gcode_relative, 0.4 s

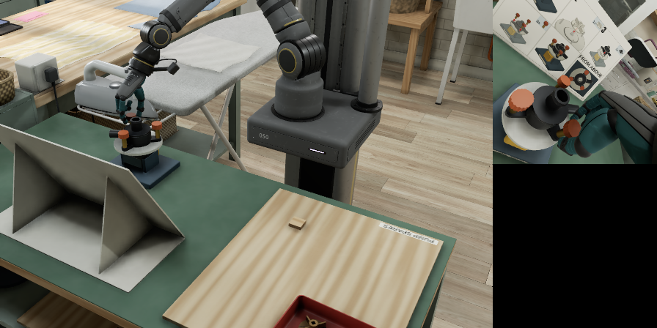R 386 -317 131, -3 -1 -100, 96 -27 -2, 17, tips 12 19 104, 13 60 106, 5 37 62. Base. Camera 1377 570 811, -74 -41 -53, -49 87 1

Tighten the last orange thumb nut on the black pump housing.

G91 G1 X-0.3 Y-0.6 Z1.2 A0.0 B-0.3 C43.9 S17.2
